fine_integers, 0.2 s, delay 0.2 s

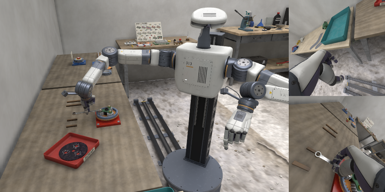R 487 -523 72, -4 -2 -100, -74 -67 4, 8, tips 15 33 124, 23 56 125, 7 57 125, -10 43 56, -22 42 51. L 496 274 163, 0 0 -100, -99 17 0, 32, tips 15 -14 124, 15 -79 126, 6 -43 74, -9 -40 66, -21 -39 60. Base. Camera 1263 345 705, -77 -47 -44, -52 86 -1
48690,-52320,7178,28378,-12684,-387,823,1508,3347,12440,2326,5643,12517,664,5697,12465,-996,4299,5578,-2227,4172,5116,49649,27440,16277,20202,-24032,2,3191,1464,-1431,12442,1504,-7924,12564,599,-4321,7396,-948,-4024,6577,-2110,-3889,5981,0,0,0

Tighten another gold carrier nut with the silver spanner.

49113,-52661,7256,28363,-12630,-262,0,1705,5326,11754,2229,4760,12204,567,4811,12068,-1005,4308,5616,-2167,4185,5190,49670,27385,16283,20200,-24032,5,3208,1481,-1377,12492,1499,-7942,12565,597,-4329,7396,-951,-4036,6572,-2089,-3889,5991,0,0,0
